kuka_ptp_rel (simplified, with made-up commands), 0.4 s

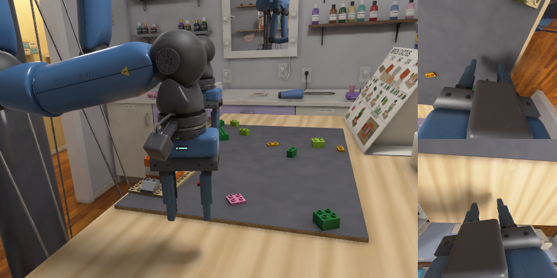R joints 6 -7 107 0 -101 -101, 380 -247 75, 0 0 -100, 100 10 0, 43. L joints -6 -16 115 0 -99 -92, 320 189 71, 0 1 -100, -99 14 0, 49. Torso joints 832. Base. Camera 497 -671 321, -18 94 -29, 98 18 -5

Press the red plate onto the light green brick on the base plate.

R: PTP_REL {A1 -3.00, A2 -0.45, A3 0.24, A4 0.07, A5 0.26, A6 3.02}
R: GRIP(49.4)
L: PTP_REL {A1 3.53, A2 0.07, A3 -0.26, A4 -0.06, A5 0.25, A6 -2.54}
